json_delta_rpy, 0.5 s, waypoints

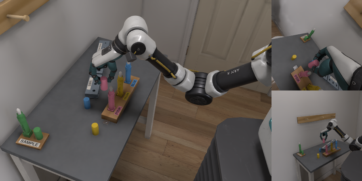R 525 -309 208, 1 0 -100, 99 17 1, 19, tips 15 29 124, 24 63 125, 6 63 125, -10 42 56, -22 42 51. Base. Camera 377 353 833, 3 -71 -71, -99 -10 5

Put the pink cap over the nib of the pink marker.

{"arm": {"position": {"x": -20.6, "y": -20.9, "z": 9.9}, "rotation": {"roll": 0.2, "pitch": 0.3, "yaw": 0.1}, "grip": 0.04, "thumb": {"thumb_x": 1.0, "thumb_y": 8.6, "thumb_z": -2.1}, "index": {"index_x": -1.0, "index_y": -5.7, "index_z": -1.6}, "middle": {"middle_x": 0.0, "middle_y": -3.3, "middle_z": -1.6}, "ring": {"ring_x": -0.5, "ring_y": -0.5, "ring_z": 0.6}, "little": {"little_x": 0.3, "little_y": 0.0, "little_z": -0.2}}, "base": {"forward": -0.1, "left": -0.2, "turn_left": 0.0}}
